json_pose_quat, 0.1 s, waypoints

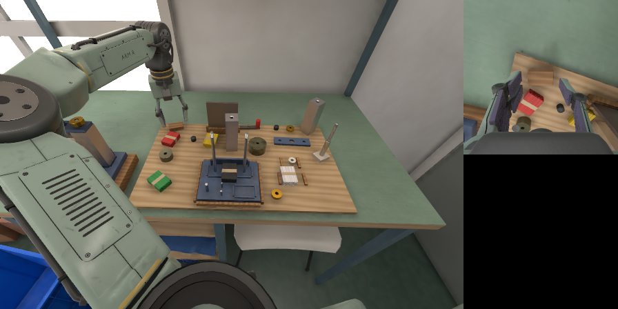R 813 3 58, 0 0 -100, 0 -100 0, 64. Base. Head -17 47. Camera 232 -24 456, 65 -20 -73, -30 -95 0
{"arm": {"position": [0.813, 0.003, 0.058], "rotation": [0.002, -1.000, 0.000, -0.001], "gripper": 0.064}, "base": [0.000, 0.000, 0.000], "head": [-0.303, 0.816]}

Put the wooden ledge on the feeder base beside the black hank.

{"arm": {"position": [0.813, 0.003, 0.037], "rotation": [-0.002, -1.000, -0.005, 0.001]}, "head": [-0.300, 0.816]}
